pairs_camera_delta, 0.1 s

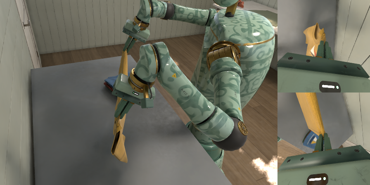R -56 -199 1002, -47 71 53, -88 -37 -29, 5. L -57 63 657, -46 71 54, -89 -37 -28, 3. Base. Camera 1641, 5 -80 -60

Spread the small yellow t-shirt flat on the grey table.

R: position x=-1 y=-8 z=+12 rotation rx=+0.0 ry=+1.4 rz=+1.0 grip=+2 | L: position x=-16 y=-9 z=+11 rotation rx=+0.0 ry=+1.3 rz=+1.2 grip=-3 | base forward=-1 left=+0 turn_left=+1.6
